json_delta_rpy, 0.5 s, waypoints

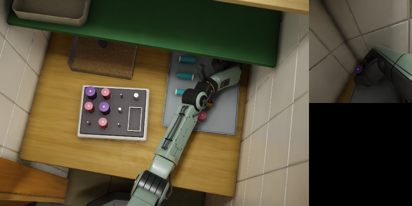R 870 87 906, 74 45 -50, 52 -85 0, 19, tips 20 29 149, 20 82 150, 8 52 90, -13 48 80. Base. Camera 261 -8 2273, 21 15 -97, 57 -82 0

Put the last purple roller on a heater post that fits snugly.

{"arm": {"position": {"x": -7.6, "y": 3.3, "z": 10.1}, "grip": 0.01, "thumb": {"thumb_x": 0.6, "thumb_y": 16.5, "thumb_z": -3.8}, "index": {"index_x": 2.2, "index_y": -18.0, "index_z": -4.6}, "middle": {"middle_x": 0.0, "middle_y": -1.0, "middle_z": -4.0}, "ring": {"ring_x": 0.0, "ring_y": 0.0, "ring_z": -4.0}}}
